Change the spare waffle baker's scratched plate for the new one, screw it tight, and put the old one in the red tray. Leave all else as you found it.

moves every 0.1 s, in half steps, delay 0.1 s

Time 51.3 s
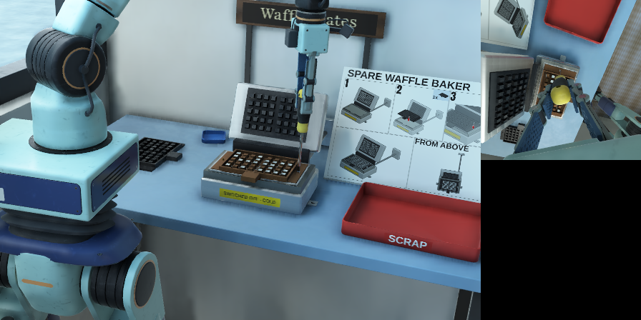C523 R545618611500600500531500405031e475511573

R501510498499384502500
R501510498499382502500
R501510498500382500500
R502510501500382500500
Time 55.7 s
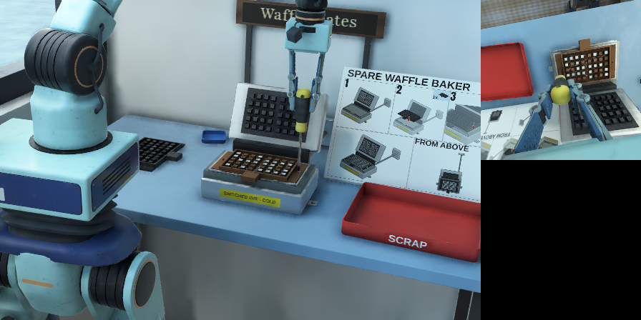C523 R545618612500600500403500523031e467516588

R498508499500450500500
R498508499502402501500
R499508497501384503500
R500508496501384503500
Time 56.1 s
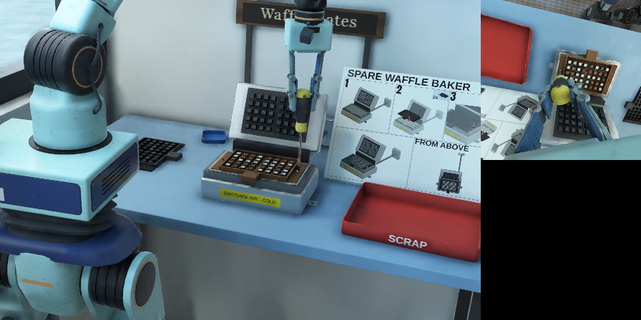C523 R544618612500600500403500477031e468514585

R498508495502380501500
R498508495502380501500
R501508498501382503500
R501508498499382502500
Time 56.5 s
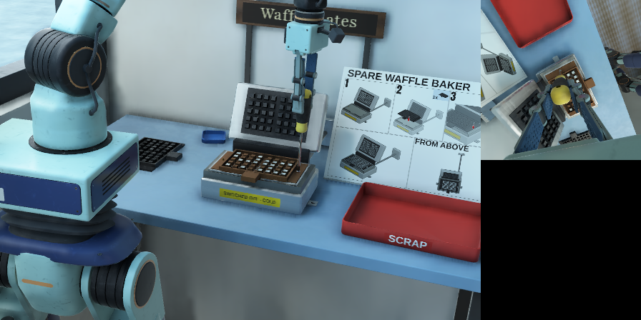C523 R544618612501600500456501410031e471512579

R501508498499380502500
R502508496501382503500
R502508496501382503500
R501508498501382503500
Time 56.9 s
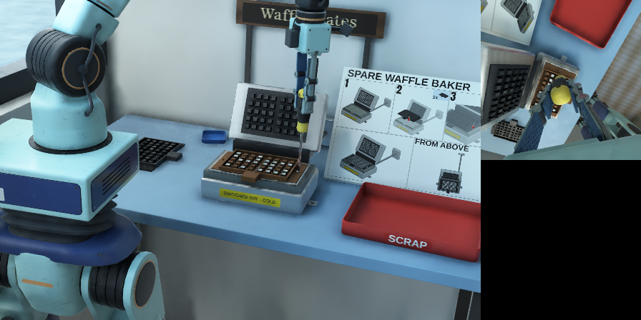C523 R545618611500600500541500409031e475511573

R500508500499382502500
R502508501499384502500
R501508498501382503500
R501508498502382501500
